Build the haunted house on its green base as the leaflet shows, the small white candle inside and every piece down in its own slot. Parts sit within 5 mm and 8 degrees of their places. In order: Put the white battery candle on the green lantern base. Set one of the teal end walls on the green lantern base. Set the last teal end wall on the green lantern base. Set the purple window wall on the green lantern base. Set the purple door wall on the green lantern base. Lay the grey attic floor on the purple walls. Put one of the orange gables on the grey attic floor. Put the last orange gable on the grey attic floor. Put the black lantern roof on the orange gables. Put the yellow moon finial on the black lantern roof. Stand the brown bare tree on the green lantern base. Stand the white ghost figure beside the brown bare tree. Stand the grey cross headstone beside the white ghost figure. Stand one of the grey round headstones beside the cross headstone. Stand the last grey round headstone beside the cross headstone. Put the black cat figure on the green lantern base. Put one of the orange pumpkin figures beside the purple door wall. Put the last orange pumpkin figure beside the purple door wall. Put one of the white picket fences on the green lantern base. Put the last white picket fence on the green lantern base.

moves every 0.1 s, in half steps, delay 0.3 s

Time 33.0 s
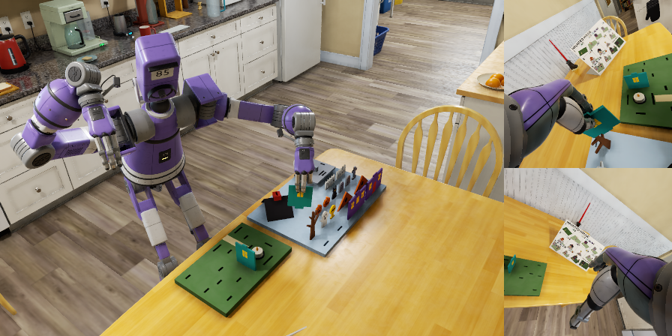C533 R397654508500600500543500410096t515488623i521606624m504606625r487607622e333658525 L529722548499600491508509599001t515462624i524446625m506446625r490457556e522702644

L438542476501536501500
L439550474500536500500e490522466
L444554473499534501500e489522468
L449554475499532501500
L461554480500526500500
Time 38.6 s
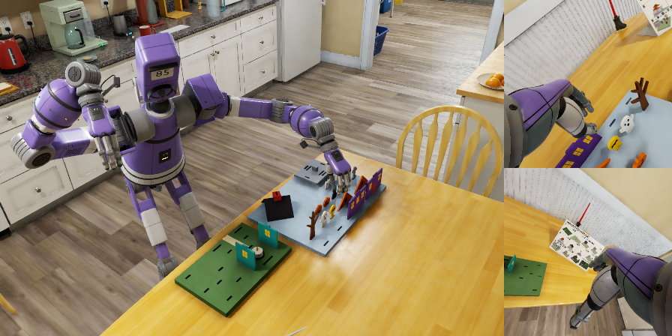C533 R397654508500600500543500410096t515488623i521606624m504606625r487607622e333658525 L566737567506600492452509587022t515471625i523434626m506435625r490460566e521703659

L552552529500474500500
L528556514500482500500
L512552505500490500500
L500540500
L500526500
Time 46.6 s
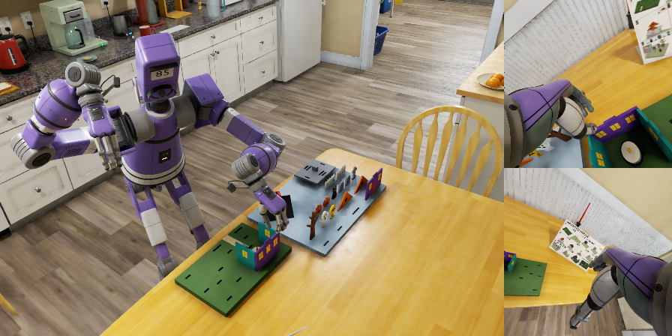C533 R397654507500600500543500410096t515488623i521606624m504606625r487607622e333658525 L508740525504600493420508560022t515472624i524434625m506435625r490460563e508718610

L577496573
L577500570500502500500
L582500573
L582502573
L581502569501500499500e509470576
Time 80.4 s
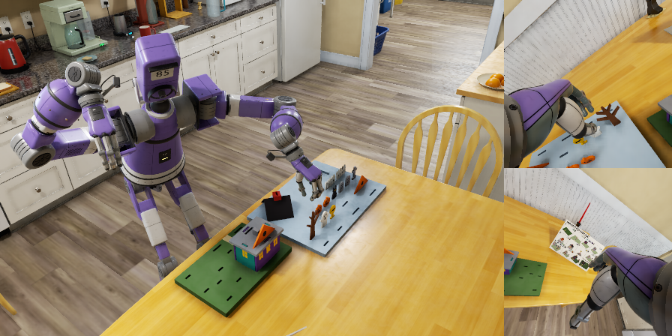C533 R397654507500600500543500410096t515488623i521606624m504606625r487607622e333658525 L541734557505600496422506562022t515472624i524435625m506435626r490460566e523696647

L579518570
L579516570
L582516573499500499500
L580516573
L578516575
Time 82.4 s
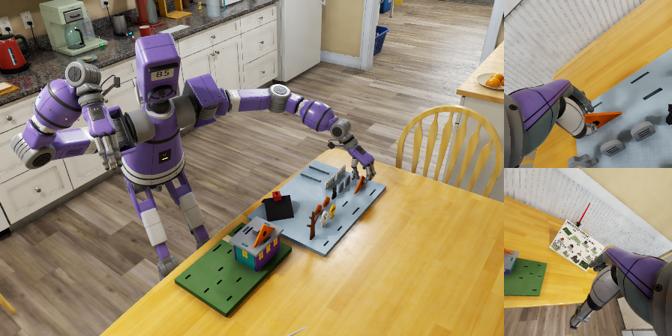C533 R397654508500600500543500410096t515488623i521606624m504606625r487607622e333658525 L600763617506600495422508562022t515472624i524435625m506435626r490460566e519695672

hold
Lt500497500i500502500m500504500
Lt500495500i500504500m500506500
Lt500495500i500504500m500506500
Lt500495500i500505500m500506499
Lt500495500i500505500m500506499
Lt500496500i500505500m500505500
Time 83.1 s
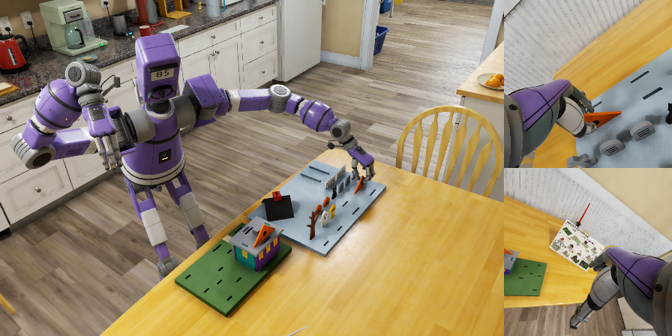C533 R397654508500600500543500410096t515488623i521606624m504606625r487607622e333658525 L600763617506600496422508562015t515468624i524437625m506439626r490460566e519696672

Lt500495500i500505500m500505500
Lt500500499i500505500m500499500
Lt500500499i500505500
Lt501494498i499501499m500504498
Lt501487497i498503498m500507498r500500498
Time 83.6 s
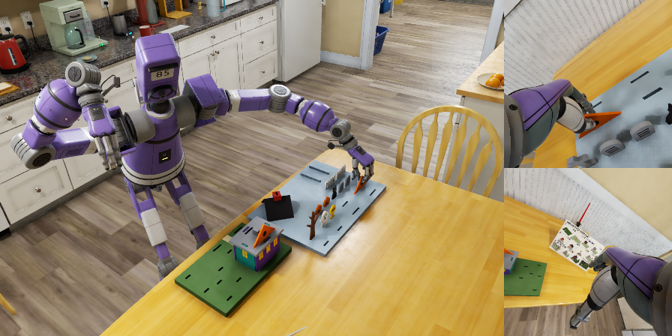C533 R397654508500600500543500410096t515488623i521606624m504606625r487607622e333658525 L600763617506600495422508562004t515464625i524445626m506445626r490460566e519696672

Lt502483495i498505497m499508497r500500497
Lr500500497
L500498500i499507497m499508496r500500497
L500488500r500500497
L499476499r500500497
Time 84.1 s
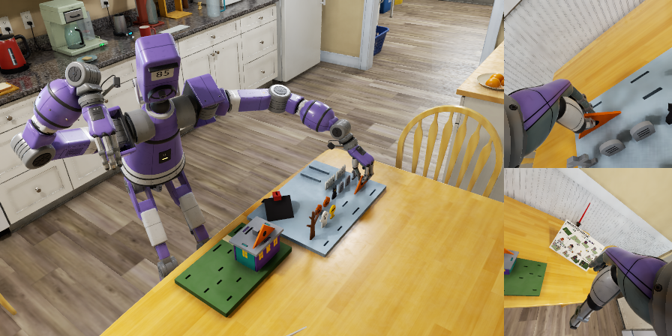C533 R397654508500600500543500410096t515488623i521606624m504606625r487607622e333658525 L600763617506600496422508562001t515462624i524445625m506446626r490460563e519696672

L493460493
L482448487t501485495i498506498r500499497
L458448469
L436454452
L420464440t501486495r500499499
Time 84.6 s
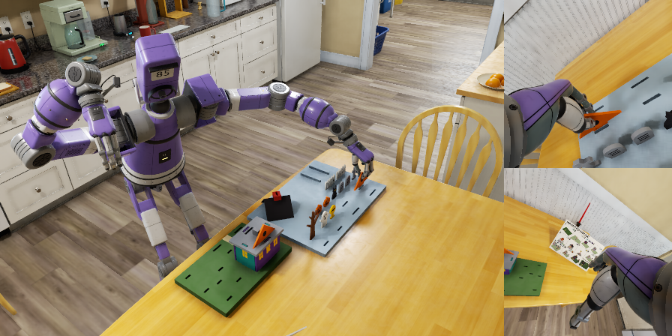C533 R397654507500600500543500410096t515488623i521606624m504606625r487607622e333658525 L599757616506600496422508562001t515462624i524446625m506446626r490460559e518694673

L415472438499500501500
L411478434
L411480434m499509496r500499499
L408480435
L408482437
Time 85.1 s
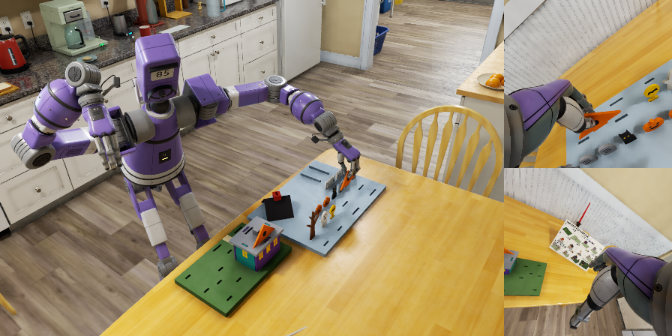C533 R397654507500600500543500410096t515488623i521606624m504606625r487607622e333658525 L583747604507600495422508562001t515462624i524445625m506446626r490458557e516688680

L407480436
L407480436
L407480436e517512458
L407480439500500500500
L405478437
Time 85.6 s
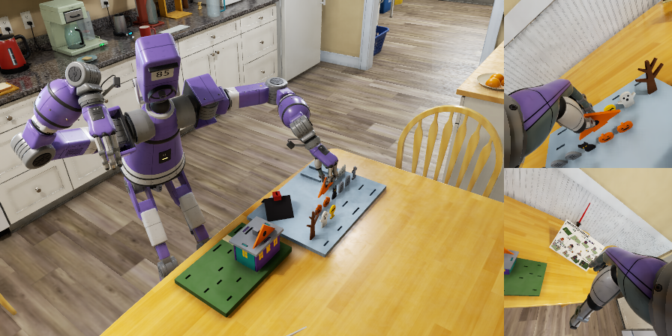C533 R397654508500600500543500410096t515488623i521606624m504606625r487607622e333658525 L559742587507600495422508562001t515462624i524445625m506446626r490457556e517689678

L405480440
L407478439
L405478437
L408480437e507516401
L407478436500500500500e501510392
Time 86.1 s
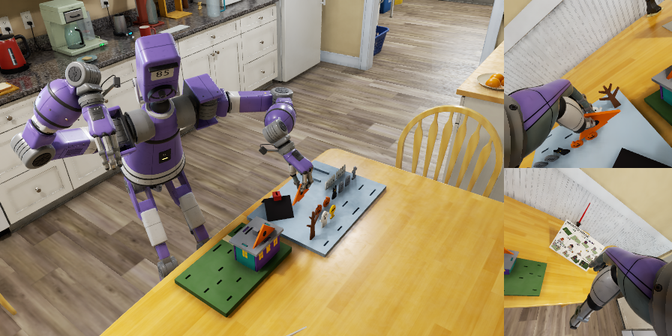C533 R397654508500600500543500410096t515488623i521606624m504606625r487607622e333658525 L531735569507600495422509562001t515462624i524445625m506446626r490457556e521694664

L411480437e492510390
L408484435e484510382
L414488431e475508385
L418490427t500486495m500509495e464502383
L429496427
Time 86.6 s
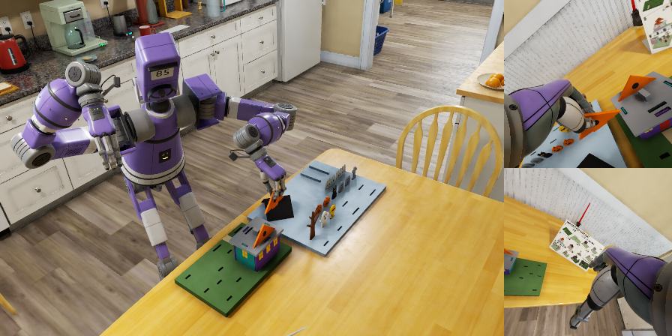C533 R397654507500600500543500410096t515488623i521606624m504606625r487607622e333657525 L506730552507600495422509562001t515462624i524445625m506446626r490457556e522699636

L442506433
L461518448
L480528465
L489530482
L497522494
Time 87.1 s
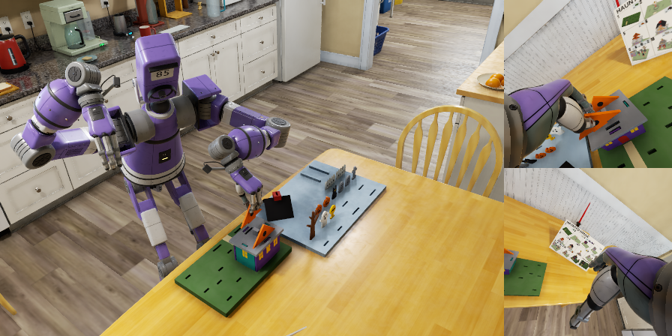C533 R397654507500600500543500410096t515488623i521606624m504606625r487607622e333658525 L488729533507600495422509562001t515462624i524445625m506447625r490457556e514700609

L500514500
hold
hold
hold
L500500500501502501500
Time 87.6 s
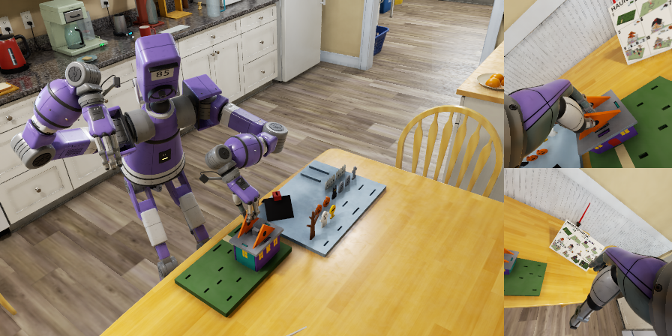C533 R397654508500600500543500410096t515488623i521606624m504606625r487607622e333658525 L486735530507600495422509562001t515462624i524445625m506447625r490457556e511703605

L503500500503510503500
L503502500503512503500
L501506499
L500512500
L500512500501500501500t499486495
L500512500
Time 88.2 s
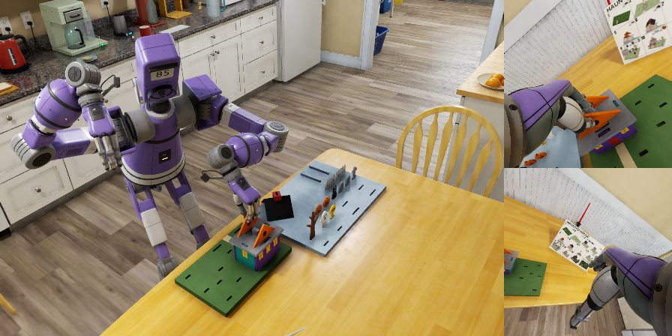C533 R397654508500600500543500410096t515488623i521606624m504606625r487607622e333658525 L486735530505600496425507566001t515462624i524445625m506447625r490457556e512703606

L500510500
L500508500
hold
hold
L500500500t499490497i499504499m499507497e501490499
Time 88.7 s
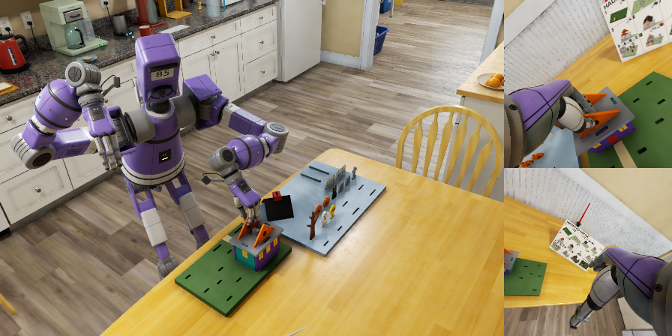C533 R397654507500600500543500410096t515488623i521606624m504606625r487607622e333658525 L486738530505600497425506566001t514462624i523445625m506447625r490457556e511705607

L500498500t500497499i500502500m500502499e501490499
Lt500501500i500499500m500499500
L500496500t500501500m500499500
L500488500t500501500i500498500m500498500
L500478500t500502500i500497500m500498500
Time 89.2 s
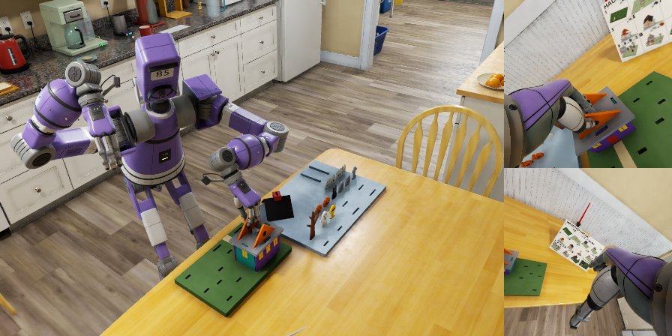C533 R397654508500600500543500410096t515488623i521606624m504606625r487607622e333658525 L486738530505600497425506566002t514463625i524445626m506446626r490457556e512704607

L500466503t500505500i500494500m500493500r500501502
L503462508500502500500t500510500i500489500m500488500r500501505
L512470525500508500500t500514500i500485500m500485500r500501505
L522484544500514500500t501516500i500483500m500483500r500501506
L531498567500518500500r500501505
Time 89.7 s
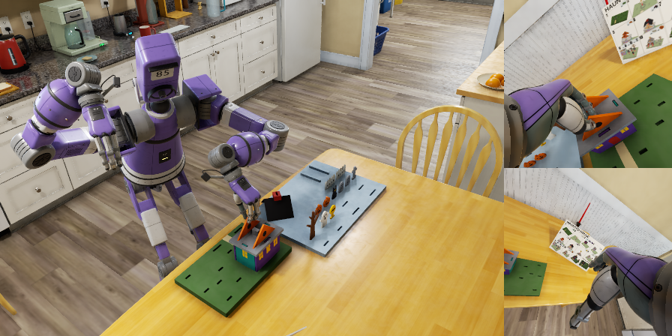C533 R397654507500600500543500410096t515488623i521606624m504606625r487607622e333658525 L486734530505600497425506566010t514466625i524441626m506442626r490458556e512702606

L539508582500524500500r500501504
L541518589501530501500e537492631
L542524590501532501500e526486643
L542532590501534501500e512482652
L543538589501534501500
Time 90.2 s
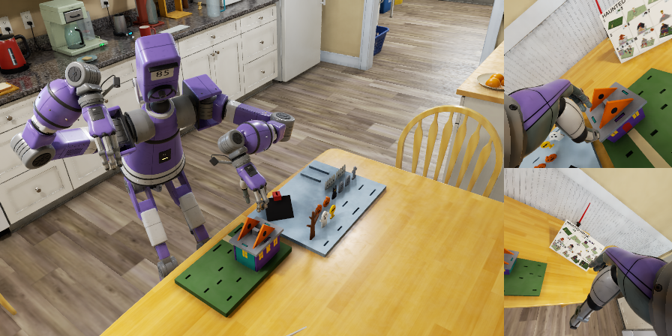C533 R397654507500600500543500410096t515488623i521606624m504606625r487607622e333658525 L492730544504600495436506576048t515485625i524421626m506421626r490460565e520701624

L543538589500534500500
L540530586499530501500
L536522579500526503500
L531520569501522501500
L528518555500516500500
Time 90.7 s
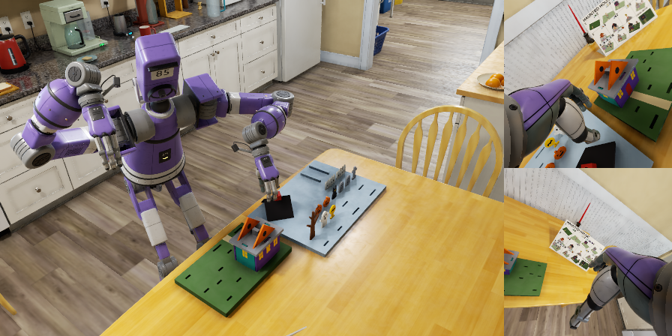C533 R397654508500600500543500410096t515488623i521606624m504606625r487607622e333658525 L504739568503600495462506592049t515485625i524421626m506421626r490460566e521695663

L520518543500512500500
L511518526
L506518511501504501500
L503512503
hold
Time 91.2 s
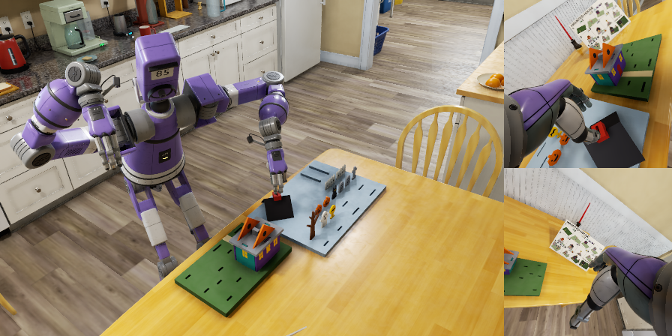C533 R397654508500600500543500410096t515488623i521606624m504606625r487607622e333658525 L511744584502600495479506598049t515485625i524421626m506421626r490460566e513684685

hold
hold
L500518500
L500538500
L500544500500498500500
L500536500
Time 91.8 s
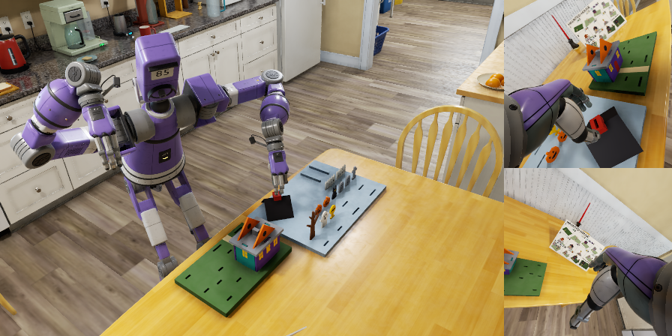C533 R397654508500600500543500410096t515488623i521606624m504606625r487607622e333657525 L512747586501600495482505598049t515485625i524421626m506421626r490460566e513684686

L500522500
hold
hold
hold
hold
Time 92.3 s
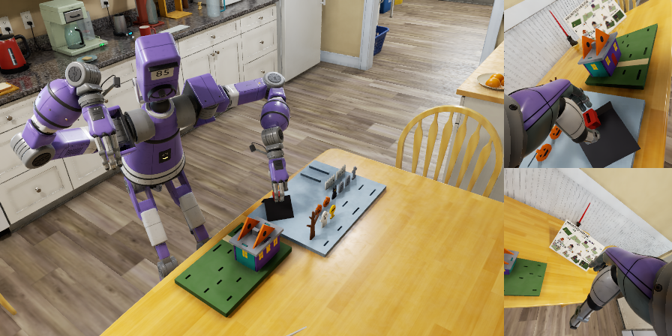C533 R397654507500600500543500410096t515488623i521606624m504606625r487607622e333657525 L512756586501600495481505598049t515485625i524421626m506421626r490460566e514686684

Lt500494500i500503500m500503500
Lt500492500i500505500m500505500
Li500505500m500506500
Lt500494500i500506500m500506500
Lt500495500i500506500m500506500
Lt500495500i500506500m500506500
Lt500494500i500506500m500506500
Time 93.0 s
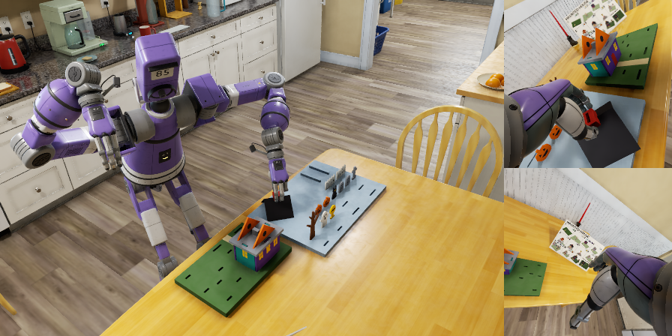C533 R397654508500600500543500410096t515488623i521606624m504606625r487607622e333657525 L512756586501600495481505598037t515478625i524426626m506427626r490460566e514686684

Lt500496499i500502500m500502499
Lt501488496i499505498m500505497r500500499
Lt501480493i499508497m500508496r500500497
Lt501478493i499510497m500510496
Lt501480494r500500497
Lm499510497r500500497
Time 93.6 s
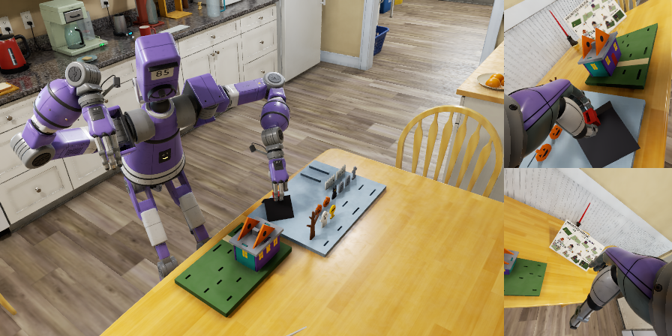C533 R397654507500600500543500410096t515488623i521606624m504606625r487607622e333658525 L512756586501600495481505598028t516474624i524431625m506431625r490460565e514686684

hold
Lt502480494r500500497
L500498500
L500488500r500499497
L500474497500502500500
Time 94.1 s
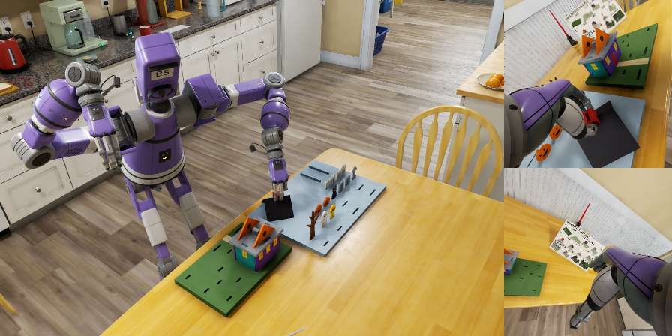C533 R397654507500600500543500410096t515488623i521606624m504606625r487607622e333657525 L512756586501600495481505598027t515473624i524431625m506431625r490460560e514686684

L500456489500506500500
L499440477500512500500r500499499
L494426459500520500500
L492420444500524500500
L490418434500528500500r500499499
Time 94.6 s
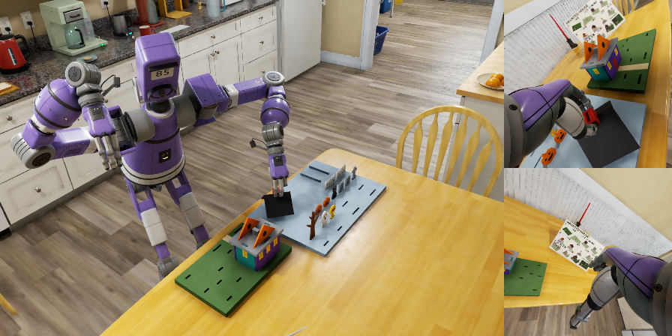C533 R397654508500600500543500410096t515488623i521606624m504606625r487607622e333657525 L512749585501600495484505599027t515473624i524431625m506431625r490459557e514685684

L487416428500530500500e532516418
L483420424500532500500
L478424423500532500500
L474428416499534501500
L471438413499534501500
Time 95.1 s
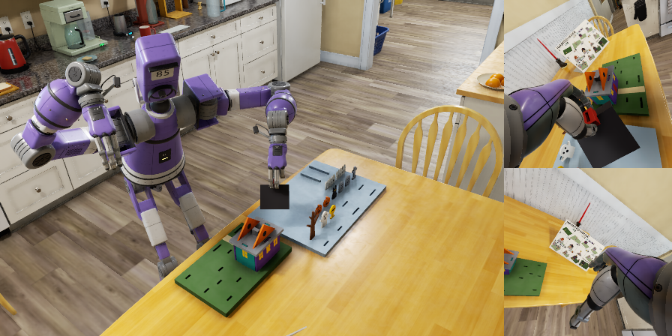C533 R397654507500600500543500410096t515488623i521606624m504606625r487607622e333658525 L510729570500600495506505600027t515473624i524431625m506431625r490457556e520690670

L465452408499532499500
L461470404499532499500
L458494404500530500500
L459518408500528500500
L466540425499524499500
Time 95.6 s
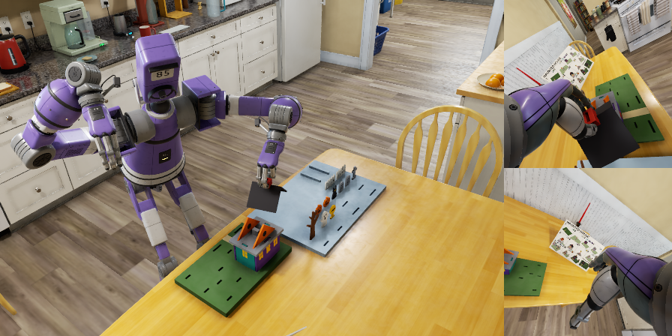C533 R397654508500600500543500410096t515488623i521606624m504606625r487607622e333658525 L501711545498600495539505592027t515473624i524431625m506431625r490457555e524690641

L477556449499518499500e480522451
L487560472497514500500e488522478
L495554487497508500500
L498540496499504499500
L500526500
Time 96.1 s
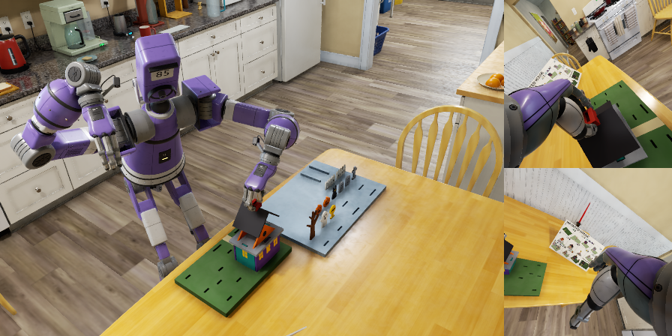C533 R397654507500600500543500410096t515488623i521606624m504606625r487607622e333658525 L492719526497600496559505581027t515473624i524431625m506431625r490457555e518694616

L500512500
hold
hold
hold
L500498503
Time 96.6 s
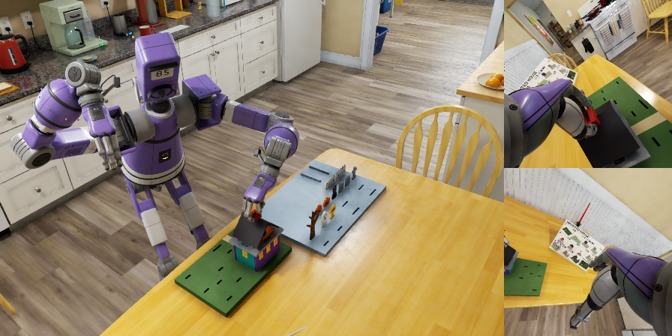C533 R397654508500600500543500410096t515488623i521606624m504606625r487607622e333658525 L492727525497600495562505579027t515473624i524431625m506431625r490457555e517698615

hold
L501504501
L500508500
L500510500
L500512500
L500512500
hold
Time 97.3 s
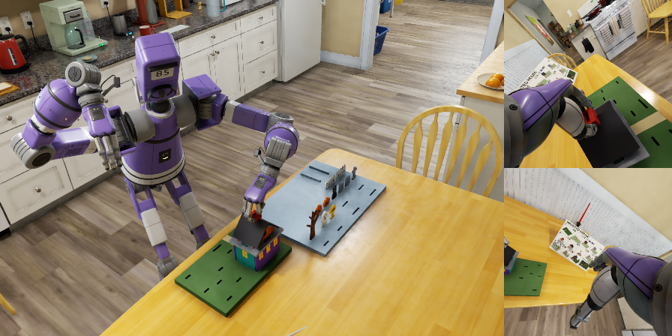C533 R397654507500600500543500410096t515488623i521606624m504606625r487607622e333658525 L492728525497600495561505579027t515473624i524431625m506431625r490457555e517698616

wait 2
Lt501489497i499506498m500506498
Lt500499500i500501500m500501500
L500498500t500501500i500499500m500499500
L500496500t500501500i500498500m500498500
L500488500t500501500i500498500m500498500
L501476501t500502500i500497500m500497500
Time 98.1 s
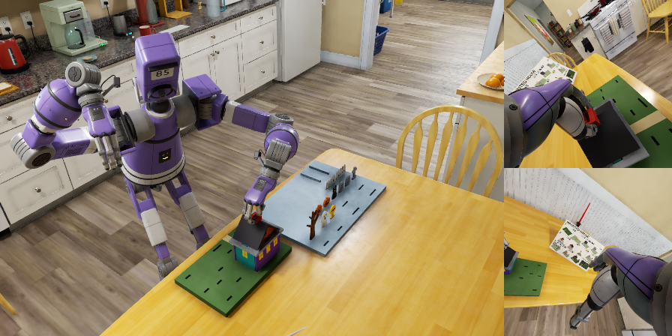C533 R397654507500600500543500410096t515488623i521606624m504606625r487607622e333658525 L492730525497600495561505579029t515475624i524431625m506431625r490457555e517699616

L506458503500492500500t500507500i500494500m500495500r500501503
L516446504500484500500i500496500r500503506
L537452513500478500500r500503507
L559468522500472500500i500499500r500501506
L571488532500468500500r500500504e519486553
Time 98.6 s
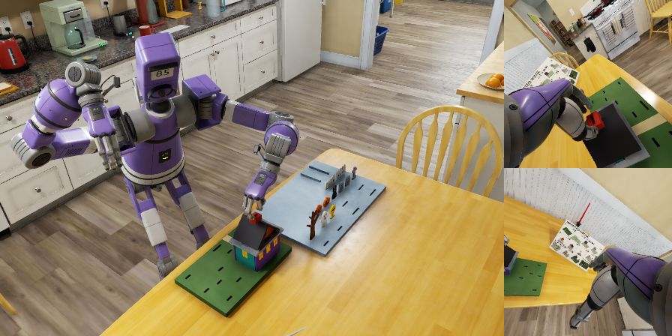C533 R397654507500600500543500410096t515488623i521606624m504606625r487607622e333658525 L493723525497600495558505581039t515480624i524425625m506425626r490458557e518697616

L572504539499464499500r500500503
L567516545499464499500
L557524547499464501500
L552528547499464501500
L553530549500464500500
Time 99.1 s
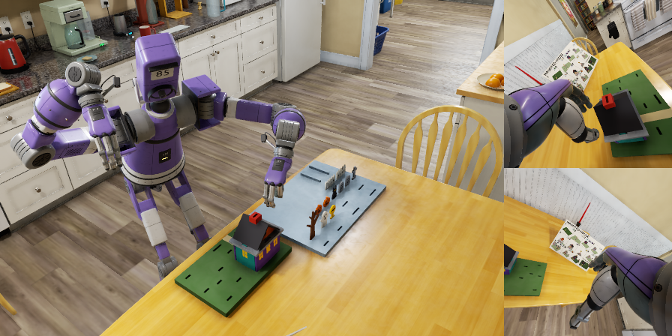C533 R397654507500600500543500410096t515488623i521606624m504606625r487607622e333658525 L510719533499600494533506594044t515482624i524424625m506424626r490460565e522693627

L550532546500464500500
L550534543500464500500
L550534540500462500500
L551534539500464500500
L553534537499464499500
